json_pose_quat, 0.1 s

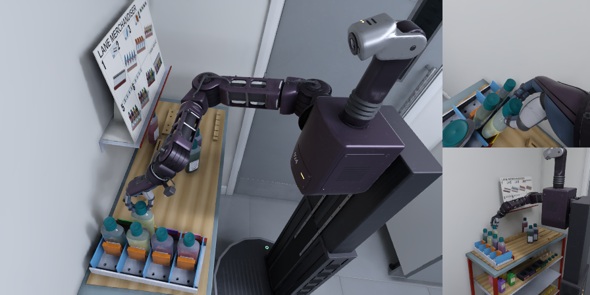R 555 11 234, 0 20 -98, 100 -4 -1, 27, tips 12 17 104, 20 57 105, 5 58 106, -9 36 47, -18 35 43. Base. Camera 448 432 954, -15 -66 -73, -99 10 12
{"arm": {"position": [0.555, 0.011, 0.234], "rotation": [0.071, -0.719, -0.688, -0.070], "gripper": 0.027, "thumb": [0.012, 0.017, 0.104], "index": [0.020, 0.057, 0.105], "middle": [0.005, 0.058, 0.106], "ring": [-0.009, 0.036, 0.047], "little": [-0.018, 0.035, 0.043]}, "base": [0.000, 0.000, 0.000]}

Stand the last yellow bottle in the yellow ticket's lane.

{"arm": {"position": [0.555, 0.011, 0.220], "gripper": 0.012, "thumb": [0.013, 0.033, 0.101], "index": [0.019, 0.050, 0.103], "middle": [0.005, 0.049, 0.103], "little": [-0.018, 0.034, 0.043]}}
